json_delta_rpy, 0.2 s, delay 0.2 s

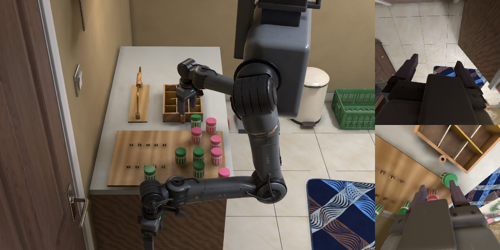R 352 -376 975, 0 -1 -100, -53 -85 0, 59. L 310 344 972, 0 0 -100, 0 -100 0, 94. Base. Camera -6 1328 2253, 16 -77 -62, -98 -21 1

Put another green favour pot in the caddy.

{"right": {"position": {"x": -3.3, "y": 46.3, "z": 0.0}}}
